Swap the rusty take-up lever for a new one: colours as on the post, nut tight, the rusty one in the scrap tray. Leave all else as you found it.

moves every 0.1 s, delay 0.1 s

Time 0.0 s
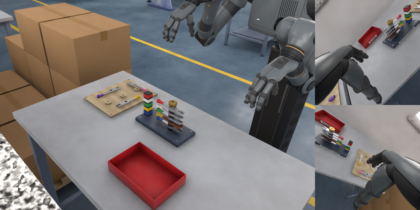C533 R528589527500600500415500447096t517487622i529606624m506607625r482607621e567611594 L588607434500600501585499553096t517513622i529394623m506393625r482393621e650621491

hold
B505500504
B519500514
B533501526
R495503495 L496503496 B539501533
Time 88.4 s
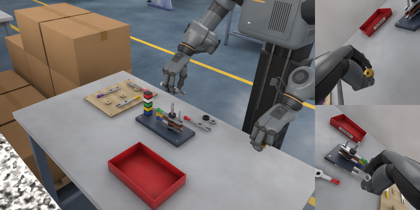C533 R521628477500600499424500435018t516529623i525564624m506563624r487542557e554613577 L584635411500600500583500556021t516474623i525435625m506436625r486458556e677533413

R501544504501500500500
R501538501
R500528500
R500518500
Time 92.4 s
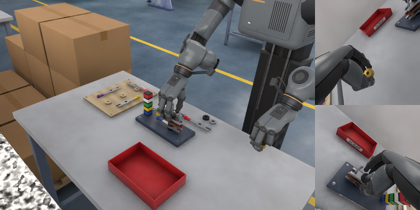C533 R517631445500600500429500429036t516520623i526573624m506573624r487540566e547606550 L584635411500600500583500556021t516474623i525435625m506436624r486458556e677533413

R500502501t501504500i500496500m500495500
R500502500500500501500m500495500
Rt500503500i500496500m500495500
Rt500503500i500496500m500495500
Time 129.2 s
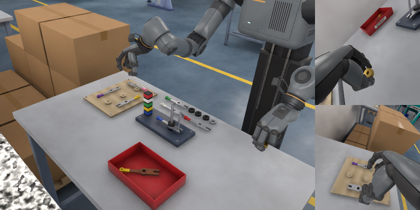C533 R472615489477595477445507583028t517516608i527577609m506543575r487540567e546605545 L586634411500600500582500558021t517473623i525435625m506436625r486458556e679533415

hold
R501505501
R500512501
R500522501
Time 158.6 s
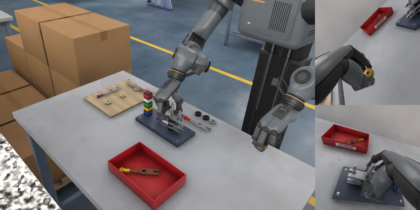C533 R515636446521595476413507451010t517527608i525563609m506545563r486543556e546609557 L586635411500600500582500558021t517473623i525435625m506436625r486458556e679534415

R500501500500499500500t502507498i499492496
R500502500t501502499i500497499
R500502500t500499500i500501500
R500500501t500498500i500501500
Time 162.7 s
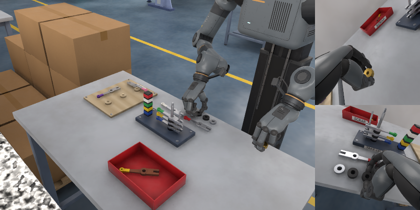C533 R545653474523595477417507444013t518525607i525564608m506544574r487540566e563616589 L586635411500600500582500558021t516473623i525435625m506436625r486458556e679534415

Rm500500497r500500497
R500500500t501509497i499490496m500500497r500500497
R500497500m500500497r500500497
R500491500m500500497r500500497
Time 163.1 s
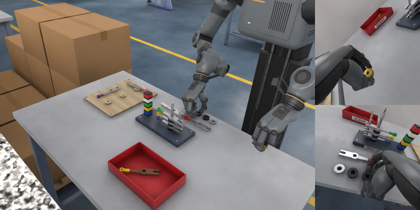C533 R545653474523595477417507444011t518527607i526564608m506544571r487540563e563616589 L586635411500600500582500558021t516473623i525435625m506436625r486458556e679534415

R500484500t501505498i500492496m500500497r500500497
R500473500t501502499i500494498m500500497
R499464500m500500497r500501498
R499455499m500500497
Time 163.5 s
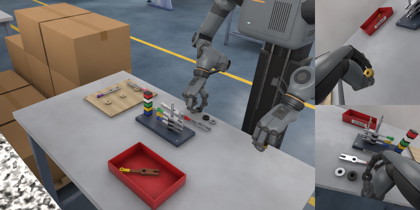C533 R545646474523595477417507444011t517527607i526564609m506544567r487540559e562615588 L586635411500600500582500558021t516473623i525435625m506436625r486458556e679534415

R498451497500499500500r500501499e485497486
R492452492t500503499m500501498r500501499e480495477
R484457485r500501499
R476469475r500501499
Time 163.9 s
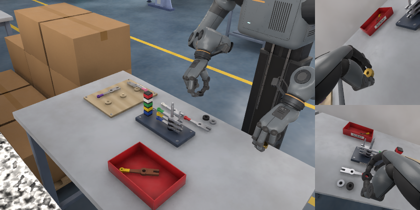C533 R543626472523595477417506444011t517527608i525564609m506545564r487542558e556614582 L586634411500600500582500558021t516473623i525435625m506436625r486458556e679533415

R469481468
R465491465
R464497465i499493497
R466501467t501505498i499492496
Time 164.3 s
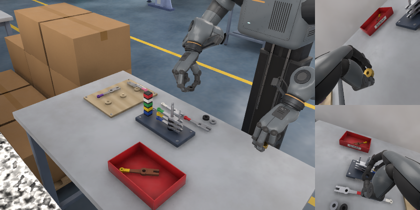C533 R531617460523595478418507444011t517527608i525564609m506545563r486543557e547610566 L586635411500600500582500558021t516473623i525435625m506436625r486458556e679534415

R471501471t501506498i499491496
R479501479t501507497i499490495
R486501487t501508497
R493501494t501507497
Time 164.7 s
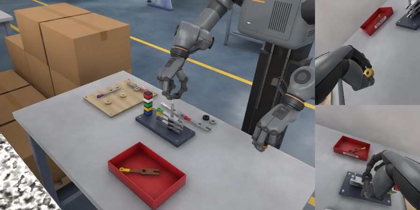C533 R518616447524595478418507444011t517527608i525564609m506545563r486543557e542605555 L586635411500600500582500558021t516473623i525435625m506436625r486458556e679534415

Rt502503499i500493497
R500500500t502502499i500494497 Lt503484496
R500500500
hold
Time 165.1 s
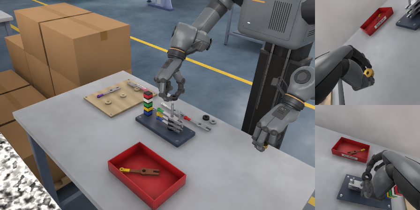C533 R516616446523595477418507444012t518527608i525564609m506545563r486543557e542605554 L586635411500600500582500558021t517473623i525435625m506436625r486458556e679534415

R498502500
R497505500
R498508500e498499504
R499510501e499500504
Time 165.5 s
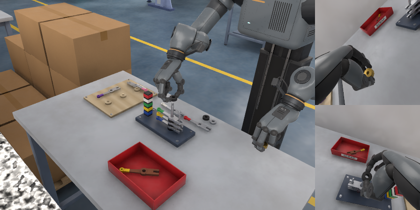C533 R516618446523595477418507444012t518527608i525564609m506545563r486543557e542605554 L586635411500600500582500558021t517473623i525435625m506436625r486458556e679534415

R500511501
R500512500
R500512500
R500513500
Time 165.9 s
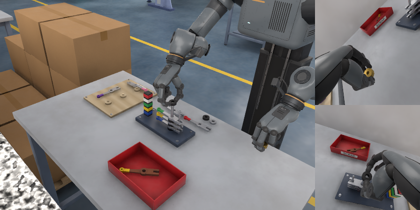C533 R515623446523595477418507444012t518527608i525564609m506545563r486543557e542606556 L586635411500600500582500558021t517473623i525435625m506436625r486458556e679533415

R500517500
R500520501
R500519501
R500515500
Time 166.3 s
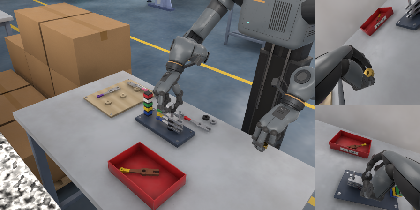C533 R515630446523595477418507444012t518527608i525564609m506545563r486543557e544607557 L586635411500600500582500558021t517473623i525435625m506436625r486458556e679533415

R500509500
hold
hold
R500501500t500502499i500496498
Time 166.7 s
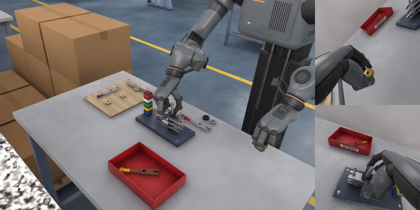C533 R515634446523595477418506444012t518527608i525564609m506545563r486543557e545608557 L586635411500600500582500558021t517473623i525435625m506436625r486458556e679533415

R500503500500499500500t500501500i500498500
Rt500499500i500501500
R500500500t500498500i500501500
R500494500i500502499
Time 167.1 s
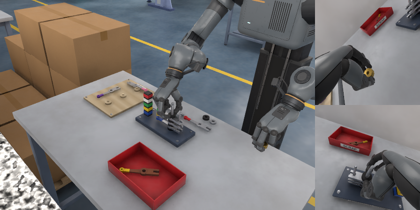C533 R515635446523595477418507443013t518526608i526565610m506545563r486543557e545608557 L586635411500600500582500558021t517473623i525435625m506436625r486458556e679533415

R500488500t500497500i500502500
R500480501t500494501i501507500m500499502r500499502
R500474500t500490501i501510500m500499505r500499505
R500470500t500494500m500500506r500499505 Lt501485495i500509497m499508496
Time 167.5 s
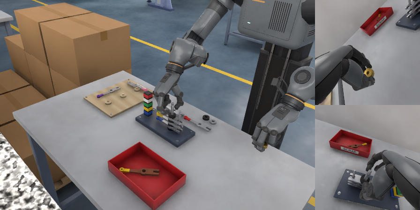C533 R515627446523595477418506443023t518519609i526572609m506544565r487542559e543607556 L586635411500600500582500558021t517473623i525435625m506436625r486458556e679533415

R501470502t500497499m500500506r500499506
R502475513m500500506r500499505
R503483527500499500500m500499505r500499504e496501520
R505498540e501506536
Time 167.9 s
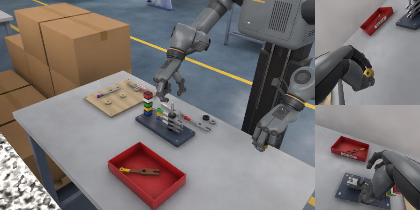C533 R516616451523595477418506443028t518516608i527576609m506544573r487540566e541606559 L586635410500600500582500558021t517474623i525436624m506437624r486458556e679534415

R506510547500499500500e509510545
R506520548
R506526545501498500500
R505535536
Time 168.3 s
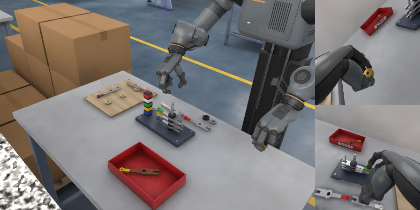C533 R519622469523595477419506442028t518516608i527576609m506543574r487540566e545609574 L586634411500600500582500558021t517474623i525436624m506437624r486458556e679533415

R504543526
R502545516
R501542507
R501532502
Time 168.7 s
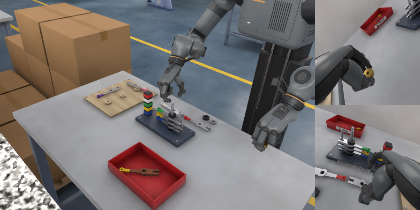C533 R520640479523595478420506441028t518516608i527576609m506543574r487540566e554611589 L586634411500600500582500558021t517474623i525436624m506437624r486458556e679533415

R500521500
R500511500
hold
hold
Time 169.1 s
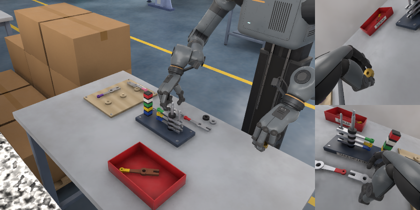C533 R520648479524595478420506441028t518516608i527576609m506543574r487540566e557613590 L586635411500600500582500558021t517474623i525436624m506437624r486458556e679533415

hold
R500505499499504500500t500505500i500495500
R501510499499507500500
R502513499i500495500
R501512500t500503500i500495500
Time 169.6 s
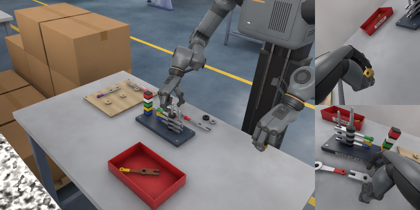C533 R520650479522595476417506445023t518519608i526573609m506543574r487540566e559614589 L586635411500600500582500558021t517474623i525436624m506437624r486458556e679533415

R500508500i500495500
Rt500502500i500495500
Rt499503500i499495500
Rt499503500i499495500
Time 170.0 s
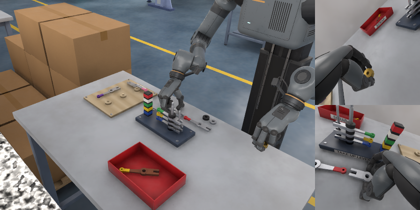C533 R520653478522595476416506446017t518522608i526567609m506543574r487540566e560615589 L586634411500600500582500558021t517474623i525436624m506437624r486458556e679533415

R500502501t499504500i499495500
Rt500499500i500499500
Rt500503499i500497498m500500499r500500499
Rt501507498i500494497m500500497r500500497
Rt501509497i500492496
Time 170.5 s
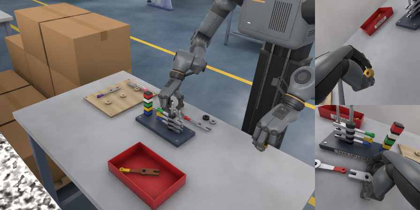C533 R520653478522595476416506446013t518524607i525563609m506544574r487540566e560615589 L586635411500600500582500558021t517474623i525436624m506437624r486458556e679533415

Rm500500497r500500497
R500500500t501509497i499489495m500500497r500500497
R500498500m500500497r500500497
R500491500m500500497r500500497
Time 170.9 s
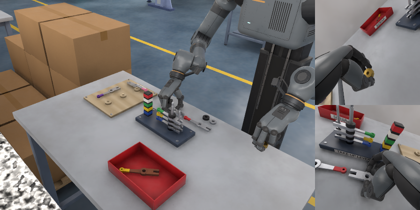C533 R520653478522595476416506446010t517527607i525563609m506544570r487540562e560615589 L586635411500600500582500558021t517474623i525436624m506437624r486458556e679533415

R499483501t501505498i499492496m500500497r500500497
R500470500t501502499i499494497m500500497
R500460500m500500497r500501498e487495497
R499451499t501503499e483493494
